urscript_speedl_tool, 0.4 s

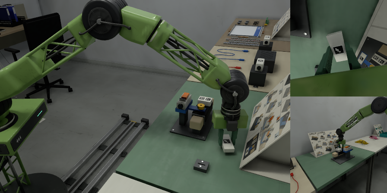R 262 628 725, 0 100 0, 100 0 -4, 35. Base. Camera 648, -3 49 87, 100 6 0

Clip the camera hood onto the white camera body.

speedl(in_tool([0.100, -0.087, -0.215, -0.01, 0.00, 0.26]), a=5)
rq_move(255)
set_base([0.000, 0.000, 0.000])
